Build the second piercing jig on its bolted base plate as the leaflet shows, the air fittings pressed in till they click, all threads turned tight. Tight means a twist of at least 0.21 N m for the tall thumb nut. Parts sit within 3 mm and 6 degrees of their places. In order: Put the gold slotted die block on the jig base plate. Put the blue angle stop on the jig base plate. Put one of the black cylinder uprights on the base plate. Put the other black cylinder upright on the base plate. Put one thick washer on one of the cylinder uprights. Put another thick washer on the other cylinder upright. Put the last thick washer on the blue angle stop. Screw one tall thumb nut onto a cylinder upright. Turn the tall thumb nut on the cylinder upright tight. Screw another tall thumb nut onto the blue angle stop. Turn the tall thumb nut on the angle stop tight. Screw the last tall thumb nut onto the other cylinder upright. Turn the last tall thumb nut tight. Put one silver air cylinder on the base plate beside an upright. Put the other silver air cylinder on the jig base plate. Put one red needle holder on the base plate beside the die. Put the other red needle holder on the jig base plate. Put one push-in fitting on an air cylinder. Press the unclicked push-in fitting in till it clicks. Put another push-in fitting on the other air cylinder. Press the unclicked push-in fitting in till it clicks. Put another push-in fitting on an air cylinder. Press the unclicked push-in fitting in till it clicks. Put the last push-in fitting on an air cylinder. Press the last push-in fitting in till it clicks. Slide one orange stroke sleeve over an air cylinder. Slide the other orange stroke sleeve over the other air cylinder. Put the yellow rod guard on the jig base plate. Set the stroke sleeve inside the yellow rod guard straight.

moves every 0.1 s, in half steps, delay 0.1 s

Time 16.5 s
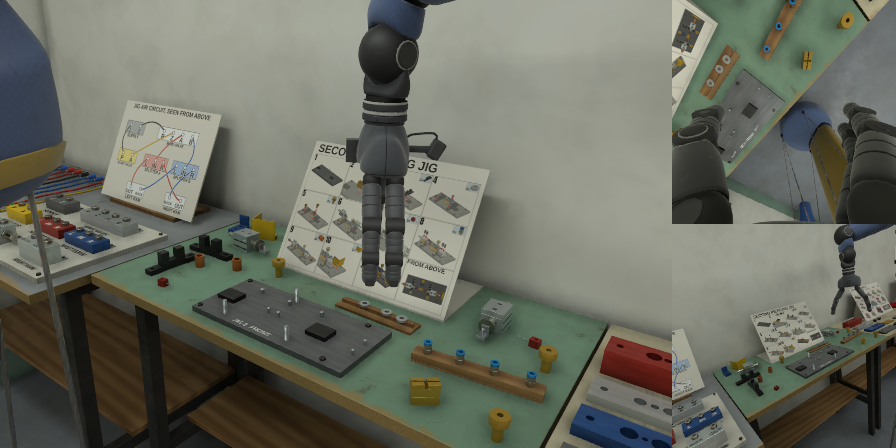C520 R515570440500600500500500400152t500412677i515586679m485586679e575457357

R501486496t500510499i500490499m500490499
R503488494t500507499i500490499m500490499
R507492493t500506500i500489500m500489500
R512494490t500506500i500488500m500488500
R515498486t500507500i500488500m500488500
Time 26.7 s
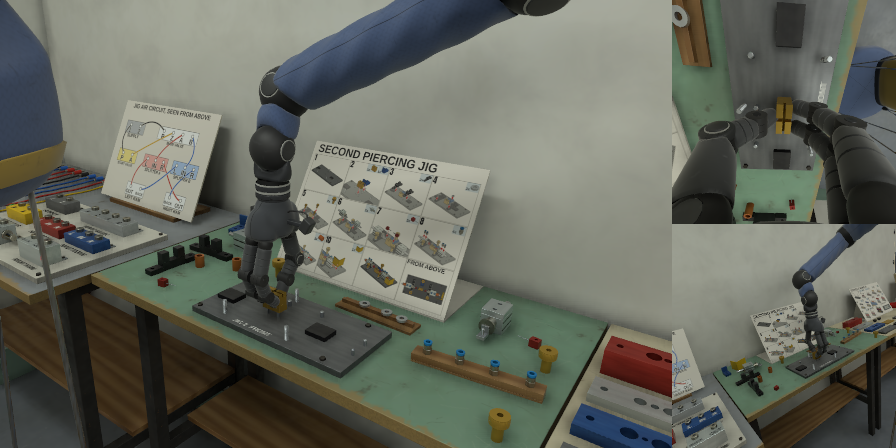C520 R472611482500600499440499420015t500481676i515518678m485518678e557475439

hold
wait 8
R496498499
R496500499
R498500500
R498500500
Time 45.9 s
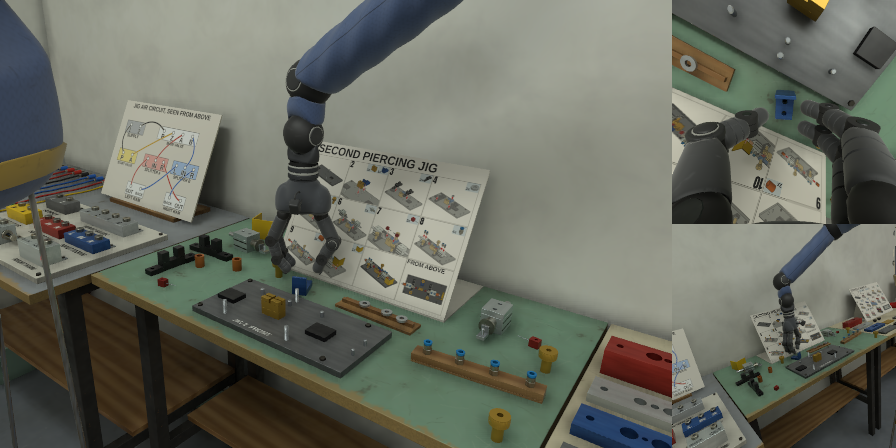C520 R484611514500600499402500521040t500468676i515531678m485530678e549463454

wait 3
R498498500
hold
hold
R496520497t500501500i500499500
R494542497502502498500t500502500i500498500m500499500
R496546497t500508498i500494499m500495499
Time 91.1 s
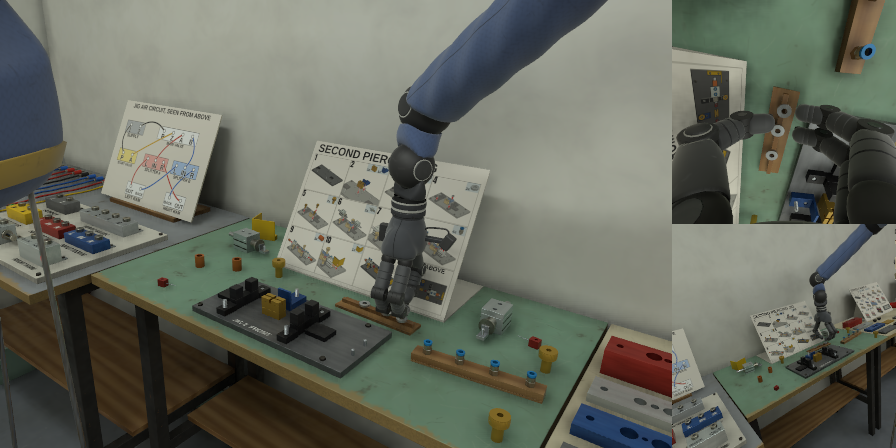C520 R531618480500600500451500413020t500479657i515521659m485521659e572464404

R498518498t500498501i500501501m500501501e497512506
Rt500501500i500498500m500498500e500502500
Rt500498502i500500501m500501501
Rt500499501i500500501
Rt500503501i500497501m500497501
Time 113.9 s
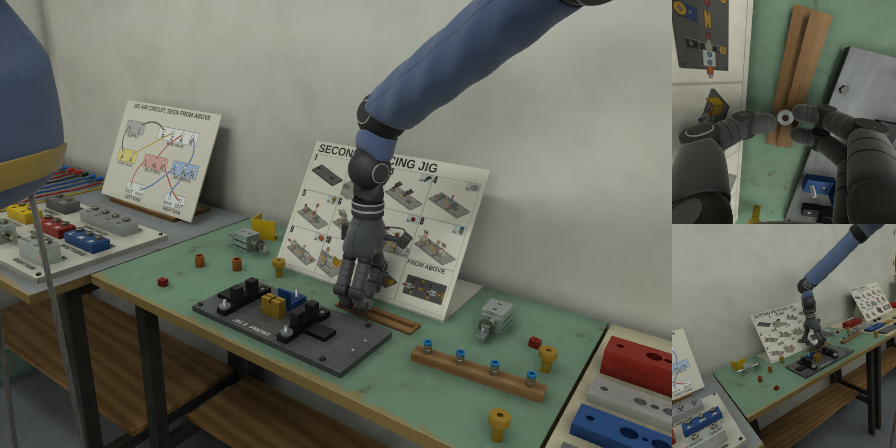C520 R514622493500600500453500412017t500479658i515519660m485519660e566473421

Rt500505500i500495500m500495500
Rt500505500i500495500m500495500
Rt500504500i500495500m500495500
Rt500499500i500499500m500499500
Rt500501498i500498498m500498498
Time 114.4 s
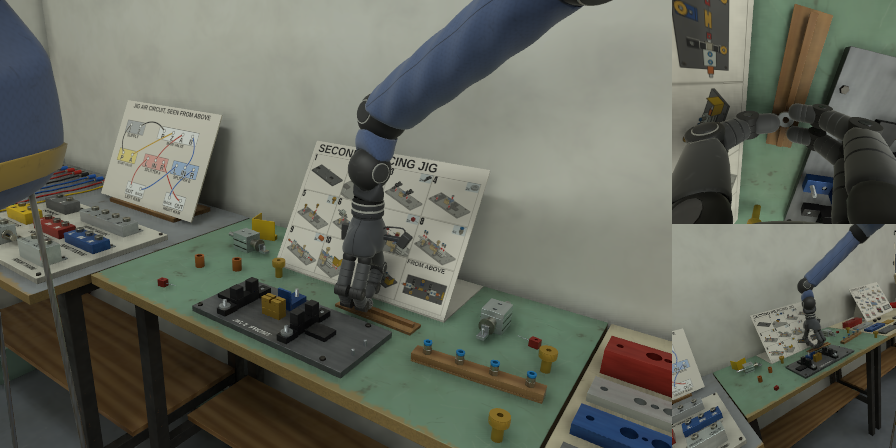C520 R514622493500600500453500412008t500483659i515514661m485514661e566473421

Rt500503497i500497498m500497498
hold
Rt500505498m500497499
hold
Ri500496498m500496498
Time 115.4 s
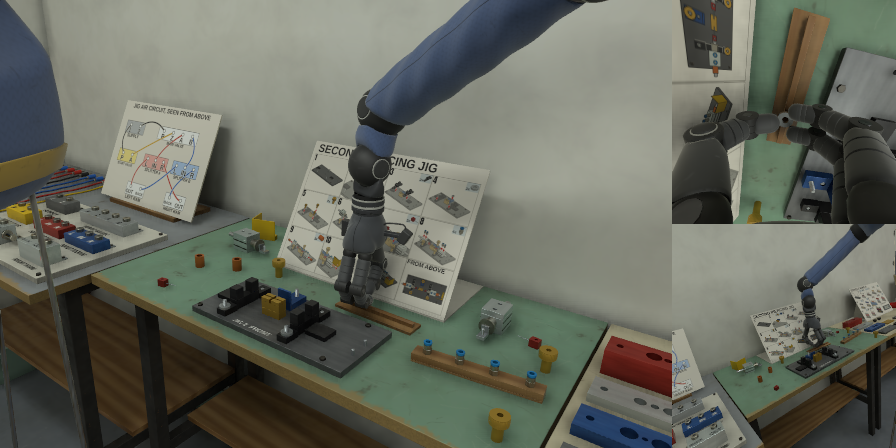C520 R514618494500600500452500412008t500483659i515514660m485514660e566472421

R474448499500538500500e502484498
R465464502500552500500
R461482501498560500500
R461494503498562500500
R459498502500562500500
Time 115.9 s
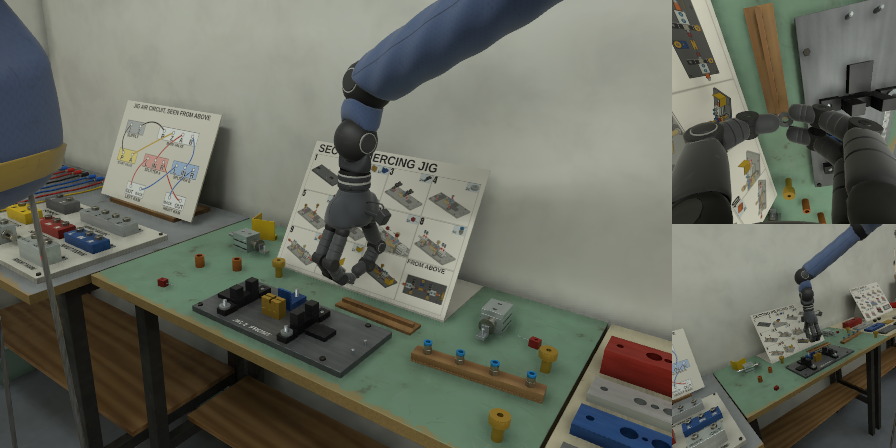C520 R507609494500600500419500441008t500483659i515514660m485514660e566469421

R459498501500562500500e490514519
R462496499498562500500e490512521
R461496501500562500500e491514517
R461498501500562500500e491514517
R461498503500562500500
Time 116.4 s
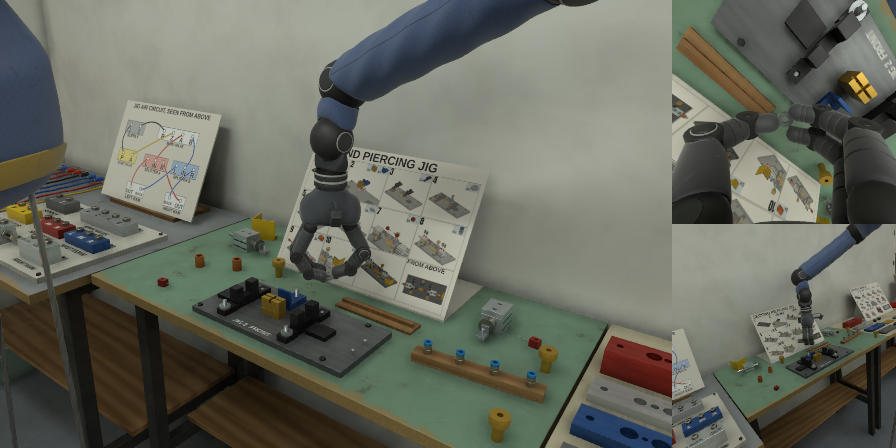C520 R496609494500600500400500498008t500483659i515514660m485514660e564473426

R459498501500562500500
R462498499500562500500
R461496503500560500500
R463498501500556500500e488514518
R467504500500550500500e489514516
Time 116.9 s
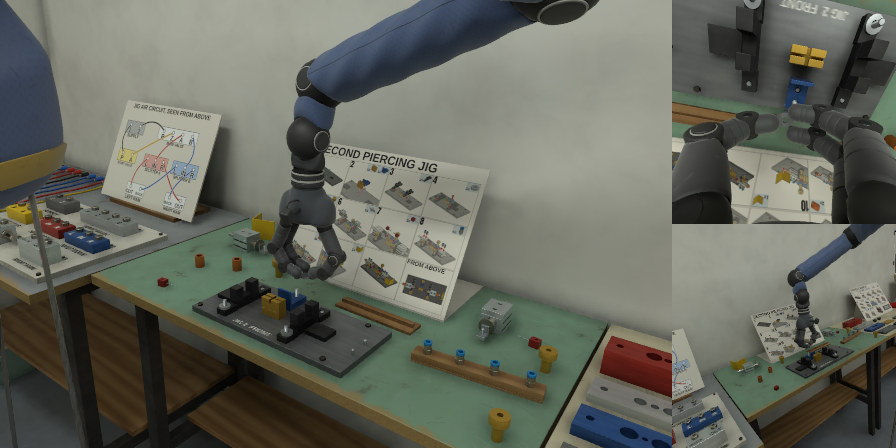C520 R485609495500600500419500559008t500483659i515514660m485514660e560478433

R478516500500536500500
R486528499500520500500
R492520499500508500500
hold
hold
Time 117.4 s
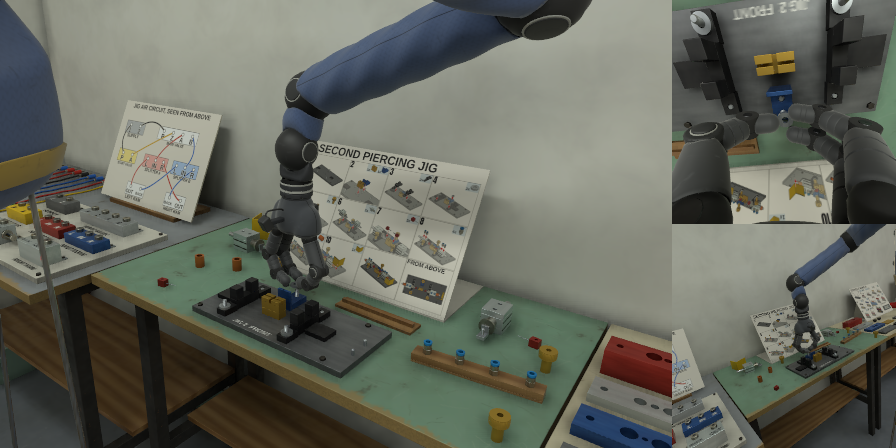C520 R482614496500600500431500573008t500483659i515514660m485514660e558482435

hold
hold
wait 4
R498500498
R501504496
R501504496500502498500
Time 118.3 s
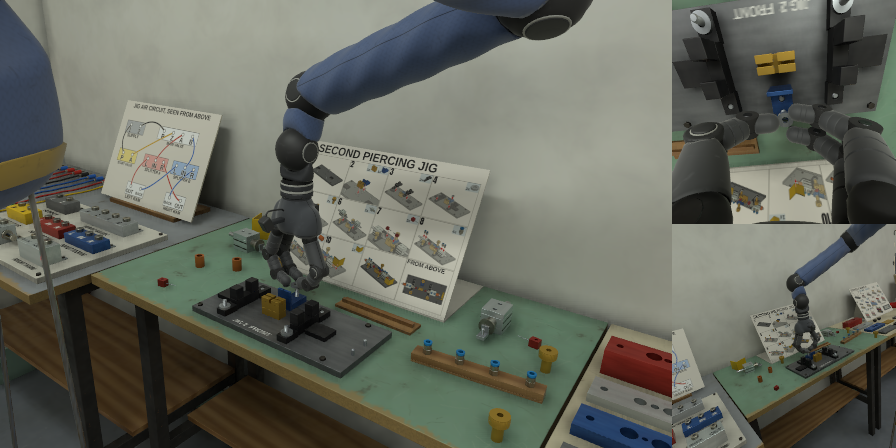C520 R482614495500600500431500573008t500483659i515514660m485514660e558482435

R498502498
R496502497
hold
R498500498
R498502500
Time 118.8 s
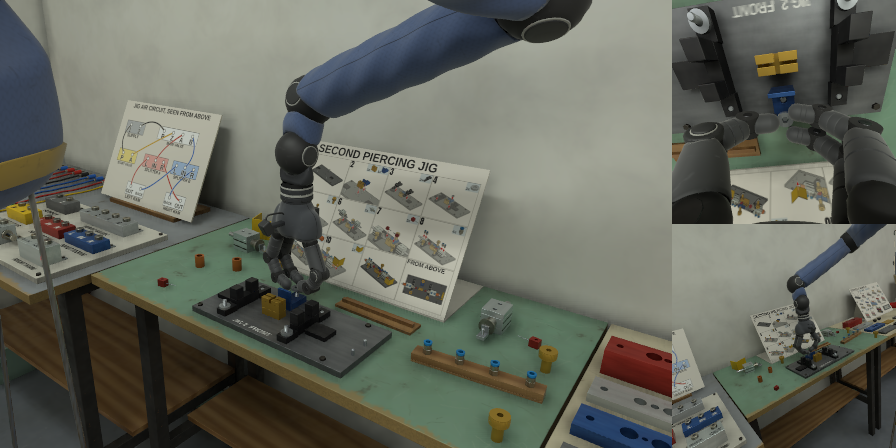C520 R482616495501600500432500573008t500483659i515514660m485514660e558483435

R498504500
R498506500
R496508497
R496508497
R498506500
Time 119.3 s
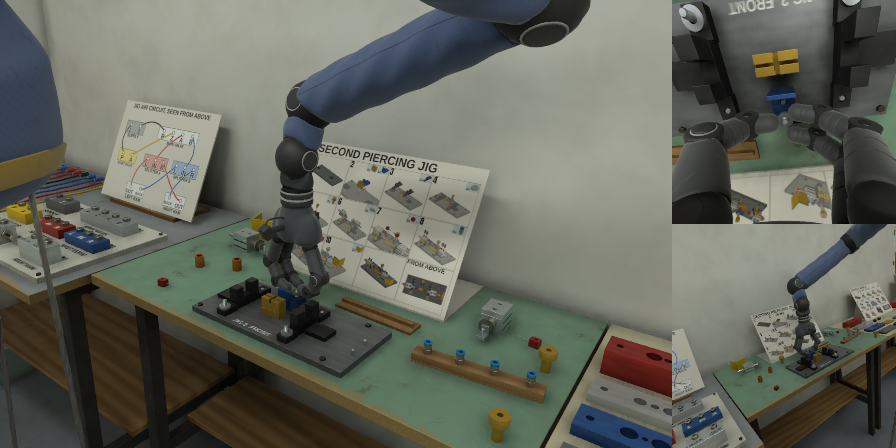C520 R482618495500600500432500573008t500483659i515514660m485514660e557484435

R498506500
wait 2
Rt500504498i500498499m500497499
Rt500501500i500499500m500499500
Rt500499500i500501500m500501500
Rt500497500i500502500m500502500
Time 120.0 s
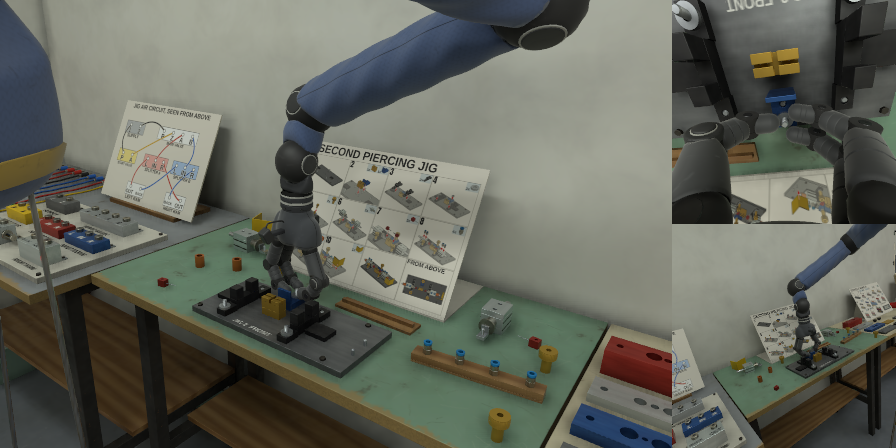C520 R482619495501600500432500573008t500483659i515514660m485514660e557485435

Rt500496500i500504500m500504500
Rt500492500i500509500m500509500
Rt500487500i500515500m500515500
hold
hold
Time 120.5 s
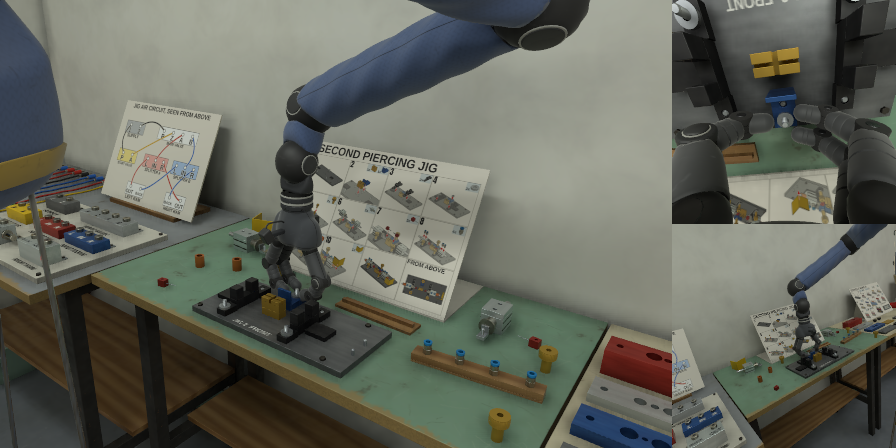C520 R482620495501600500432500573026t500474659i515523660m485523660e557485435

hold
hold
hold
R498494498
R498476498
R500454498500498500500e512472492
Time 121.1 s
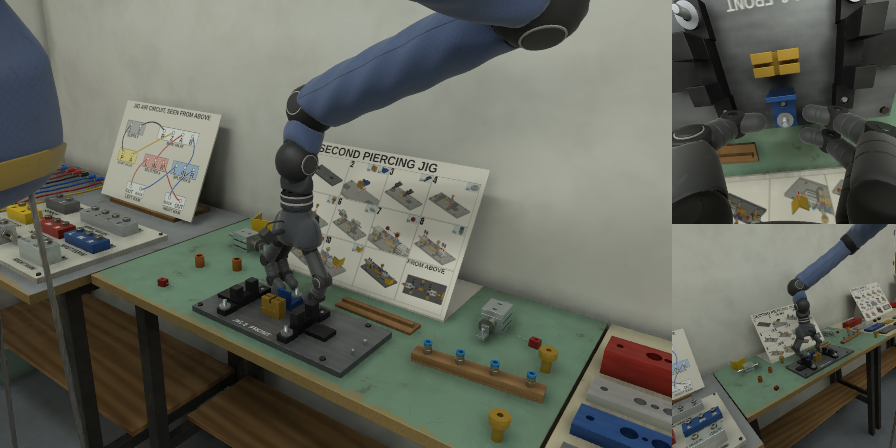C520 R482619495501600500432500573041t500468659i515531660m485531660e557485435

R516438489500488500500e521460477
R537438478500474500500e531456455
R564460465500458500500
R585484457498446500500
R592496452498442502500
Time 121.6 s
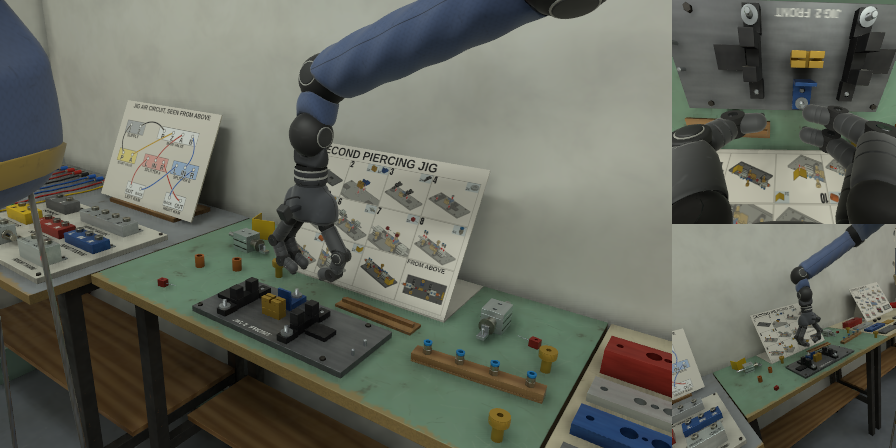C520 R491606491501600501419500558041t500468659i515531660m485531660e564475425

R594498453500442500500e534474407
R594498453500440500500e529472410
R592496454500440500500e522478413
R590496452500440500500e518482414
R592496452500440498500e516482415
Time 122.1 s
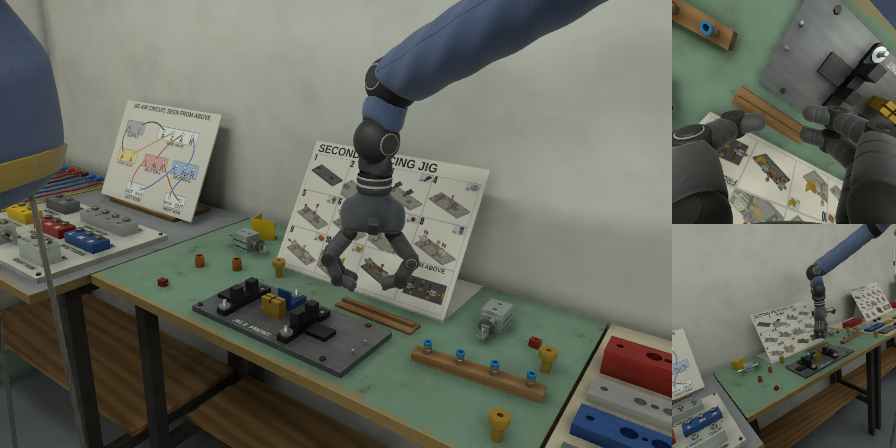C520 R521606476500600500400500499041t500468659i515531660m485531660e573467395

R594496455500440498500e513482417
R594496453500442500500e508484424
R594498453500442500500
R592496452500440498500
R592496452500440498500
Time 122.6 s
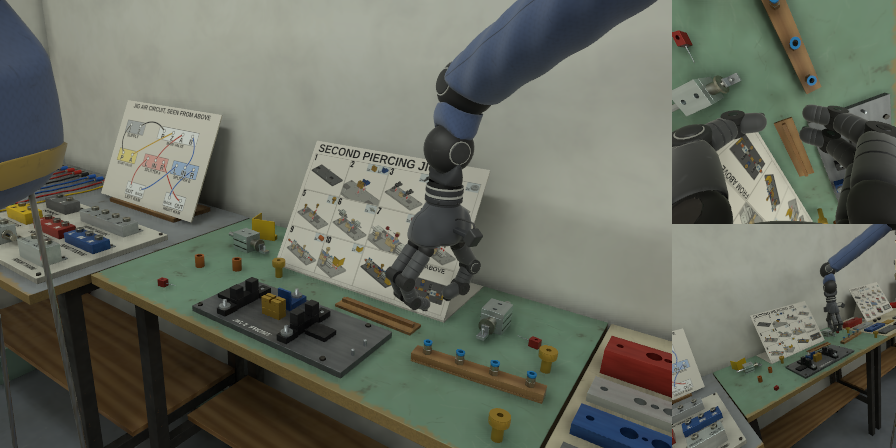C520 R545606465499600500414500449041t500468659i515531660m485531660e576463377

R592496454500440500500
R592496454500440500500
R592496454502442498500
R583496457502446498500
R572498463500454498500
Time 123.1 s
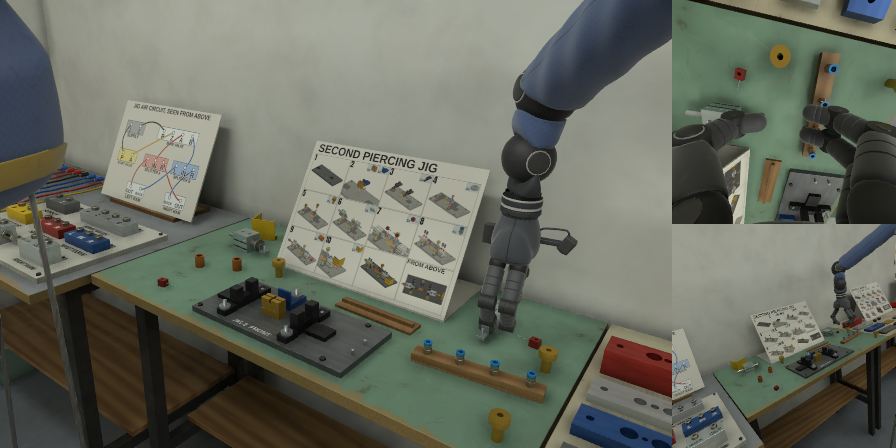C520 R572606452500600500456500410041t500468659i515531660m485531660e575461360

R554508473500466498500
R532516482500478498500
R514512490500490498500
hold
hold
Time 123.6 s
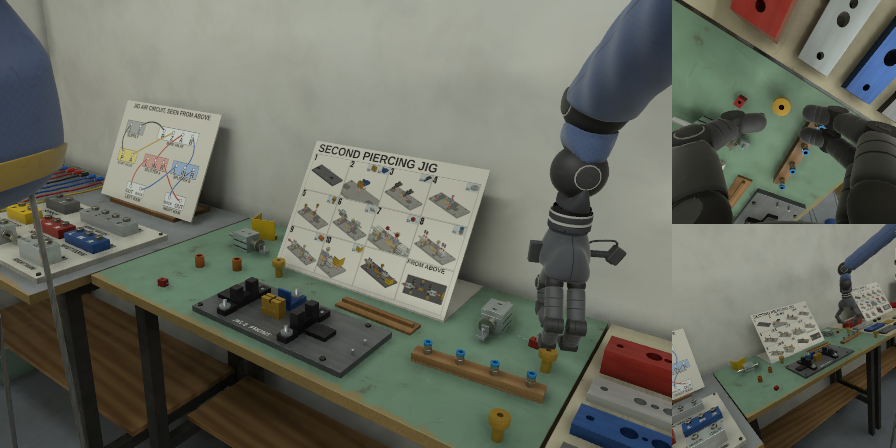C520 R585609445500600500483500401041t500468659i515531660m485531660e575461355

hold
hold
hold
hold
R503520505500498500500t500502500i500498500m500498500e504502531
R506542509e504506543
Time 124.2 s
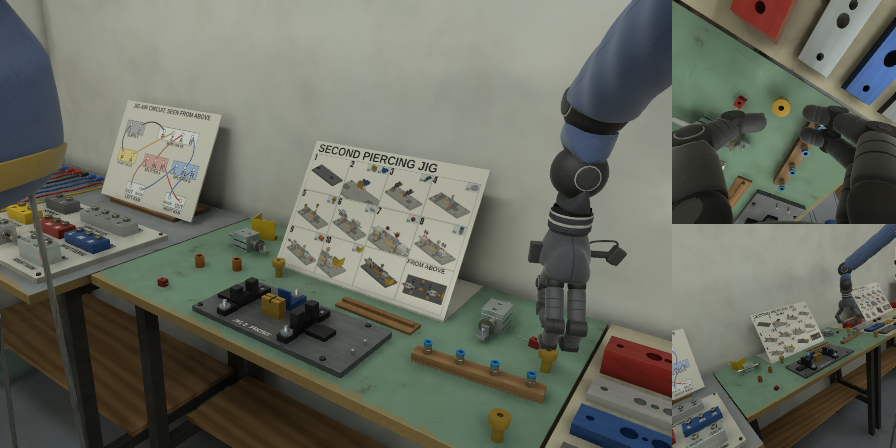C520 R585609445500600500483500401041t500468659i515531660m485531660e575461355

R507544507e503512539
R500538500e501514527
R499520496e500510512
hold
hold
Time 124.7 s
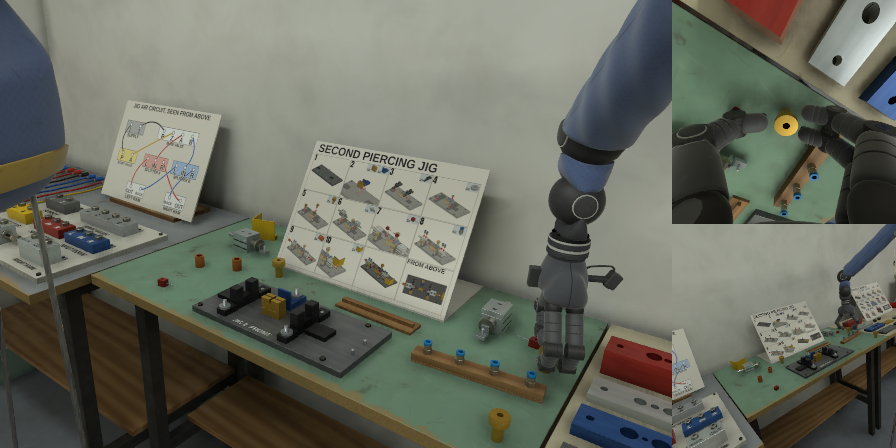C520 R587620446500600500484500401037t500469659i515529660m485529660e575463363

hold
hold
hold
Rt500504500i500495500m500495500
hold
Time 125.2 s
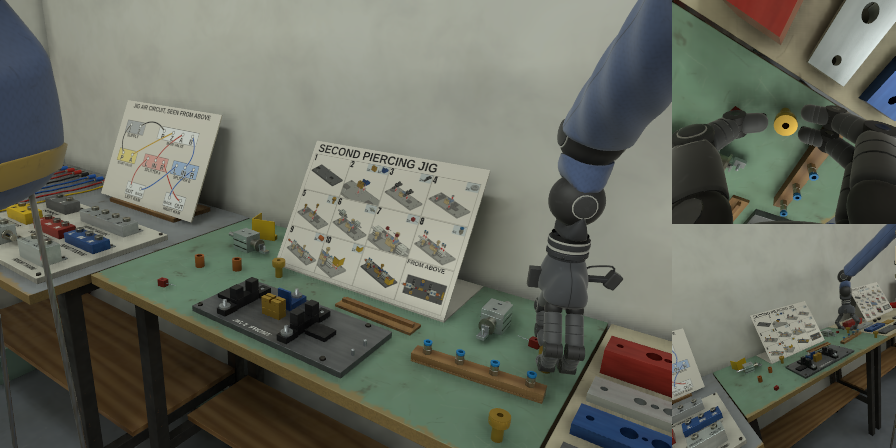C520 R587620446500600500484500401037t500469659i515529660m485529660e575463363

R496496499t500504500i500495500m500495500
Rt500503500i500495500m500495500
Rt500503500i500495500m500495500
Rt500503500i500495500m500495500
Rt500504500i500495500m500495500
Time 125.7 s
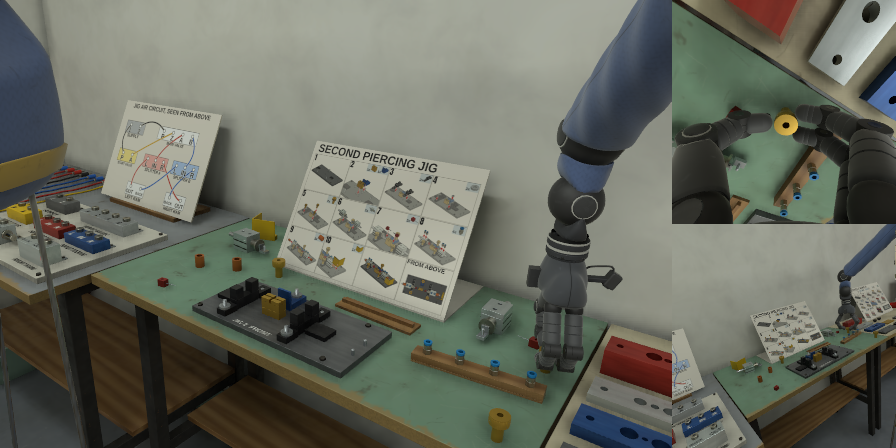C520 R587620446500600500484500401024t500475659i515521660m485521660e575463363

Rt500504500i500495500m500495500
Rt500500498i500499499m500499499
Rt500503497i500498498m500497498
Rt500506496i500496497m500496497
Rt500507497i500495498m500495498
